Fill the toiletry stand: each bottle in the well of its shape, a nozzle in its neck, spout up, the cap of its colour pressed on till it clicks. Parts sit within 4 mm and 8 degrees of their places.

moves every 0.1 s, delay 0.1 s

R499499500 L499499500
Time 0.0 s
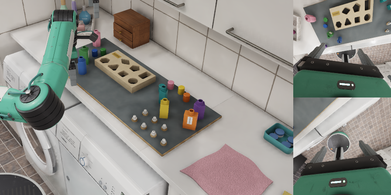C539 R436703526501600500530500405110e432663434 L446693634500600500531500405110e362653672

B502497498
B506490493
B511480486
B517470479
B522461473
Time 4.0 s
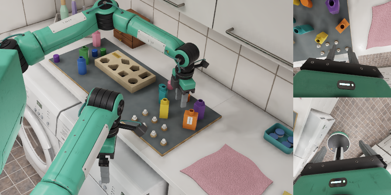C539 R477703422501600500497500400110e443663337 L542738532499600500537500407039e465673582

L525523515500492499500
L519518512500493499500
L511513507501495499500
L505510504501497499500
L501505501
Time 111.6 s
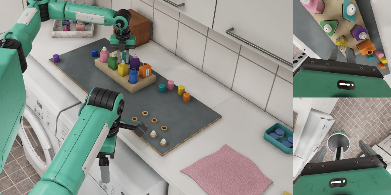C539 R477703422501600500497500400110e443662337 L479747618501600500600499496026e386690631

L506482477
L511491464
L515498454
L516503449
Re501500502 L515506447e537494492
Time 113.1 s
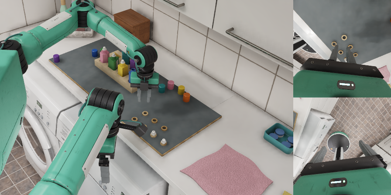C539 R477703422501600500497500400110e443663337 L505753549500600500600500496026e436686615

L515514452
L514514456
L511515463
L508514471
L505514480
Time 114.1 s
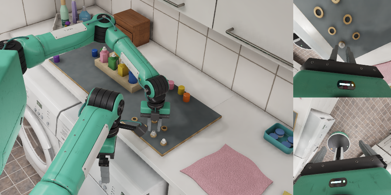C539 R477703422501600500497500400110e443663337 L514765523500600500600500496026e458692595

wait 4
L499499501
hold
L499499501
hold
hold
L499504500e503500496
L499510500e502503497
L499510500e502505497
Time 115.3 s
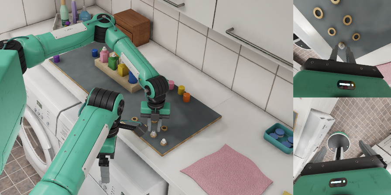C539 R477703422501600500497500400110e443662337 L515767523500600500600500496026e458692595

L499507500e502505497
L498504500e501502499
L498502499
hold
hold
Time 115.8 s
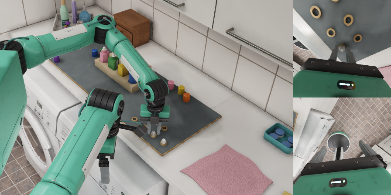C539 R477703422501600500497500400110e442663337 L514770523500600500600500496026e458694594

L499499500500500500474
hold
hold
hold
L499497500
L499485500
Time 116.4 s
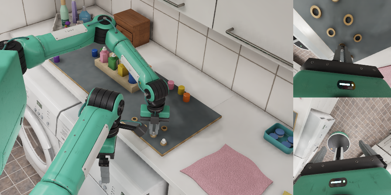C539 R477703422501600500497500400110e443663337 L514770523500600500600500496011e458693594

L499472502
L499466510
L498467521
L497471536
L496477548
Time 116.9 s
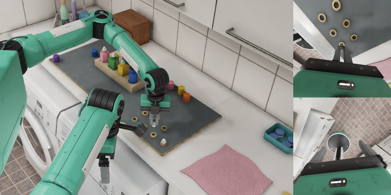C539 R477703422501600500497500400110e443663337 L514758527501600500600499496011e455689598

L496481554e471493529
Re503502500 L496483555e470493526
L496484555e471495524
L495486556e471500522
L496485556e470499521
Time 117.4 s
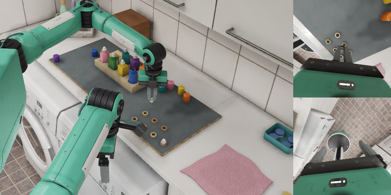C539 R477703422501600500497500400110e443663337 L511747557500600500600500496011e436685615

L495487556e472500518
L495487555e475500515
L496488556e476500513
L496489556e478499511
L496490556
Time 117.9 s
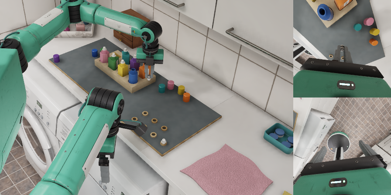C539 R477703422501600500497500400110e443663337 L508741587500600500600500496011e421685623

L496492553
L496494549
L496498541
L497501533
L497506520
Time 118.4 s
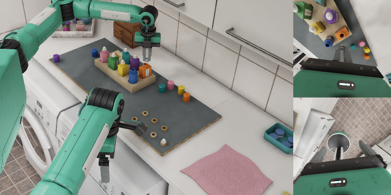C539 R477703423501600500497500400110e443663337 L506739610500600499600500496011e414686625

L498508510
L499505503
hold
hold
hold
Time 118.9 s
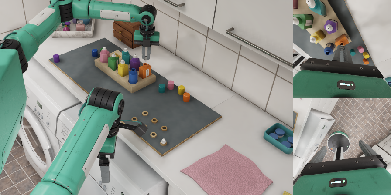C539 R477703422501600500497500400110e443663337 L505742617500600500600500496011e412687626

hold
hold
hold
L499499497
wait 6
L498503499499500499500
L498508499499500498500
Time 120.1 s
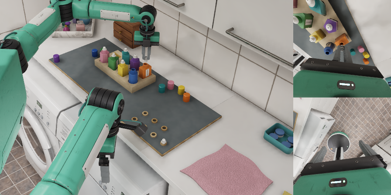C539 R477703422501600500497500400110e443663337 L505742616500600500600500496011e412687626

L498512500
L499512500
L499510499
L499506498
L498503499
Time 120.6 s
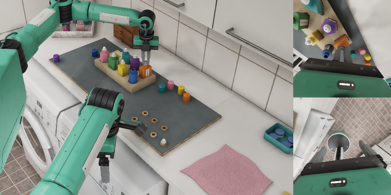C539 R477703422501600500497500400110e443663337 L505748616502600499600498496011e412688626

hold
L499500499
hold
L499500499500500500515
hold
hold
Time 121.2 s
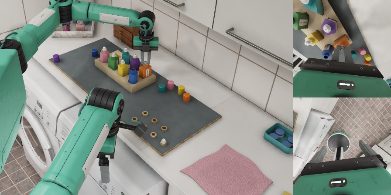C539 R477703422501600500497500400110e443663337 L505748616502600499600498496025e412688626

hold
L499496498
L499486497
L500476494
L501477482
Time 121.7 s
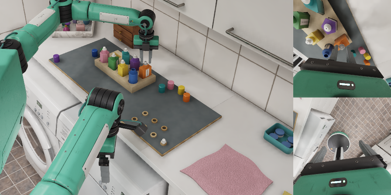C539 R477703422501600500497500400110e443663337 L505744615502600499600498496026e412688626

L504486466e512494495
L506496453e519493492
L507501446
L507505444
L506506444
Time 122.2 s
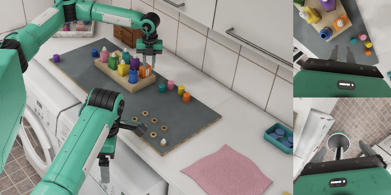C539 R477703422501600500497500400110e443663337 L509742595502600499600498496026e418686624

L506508444
L507508444500500500500
L507509443e534498479
L507509444e534497477
L506510444
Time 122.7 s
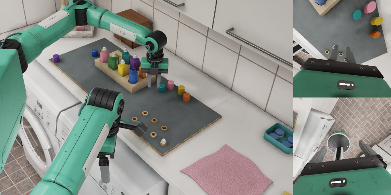C539 R477703422501600500497500400110e443663337 L515747564501600500600499496026e436685614

L506510445500500500500
L507511445
L507512445
L507513445
L506514447e532504463
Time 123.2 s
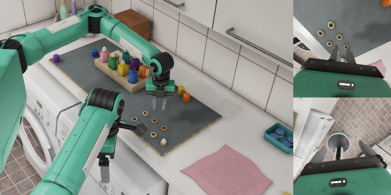C539 R477703422501600500497500400110e443663337 L520754535501600500600499496026e454687600

L506514450500500500500
L505514454
L504515462
L503515472
L502513484
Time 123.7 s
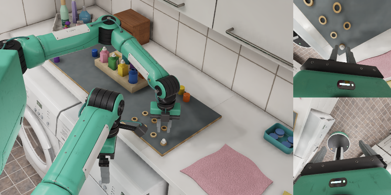C539 R477703422501600500497500400110e443663337 L524762513501600500600499497026e466691584

L500511492
hold
L499501500
L499499501500500500500
hold
L499499500
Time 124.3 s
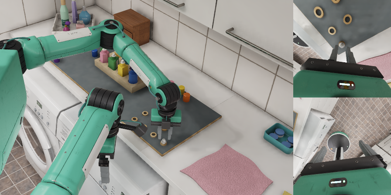C539 R477703422501600500497500400110e443663337 L524765511501600500600499497026e467692582

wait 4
L499499501
L499499502
hold
hold
hold
L499506500
L499511500
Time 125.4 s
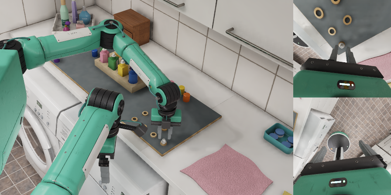C539 R477703422501600500497500400110e443663337 L524765512501600500600499497026e466692583

L499512500
L499507500
L498504500
L499502500
hold
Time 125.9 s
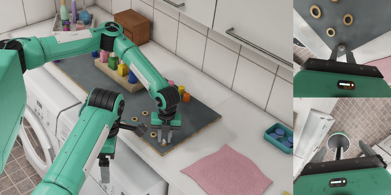C539 R477703422501600500497500400110e443663337 L524770511501600500600499496026e467695582

hold
L499499500500500500474
hold
hold
hold
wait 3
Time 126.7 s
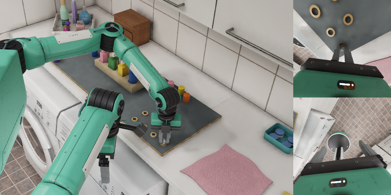C539 R477703422501600500497500400110e443663337 L524770511500600500600500496012e467695582

hold
L499497501
L499486501
L499474502
L497467507
L494468515
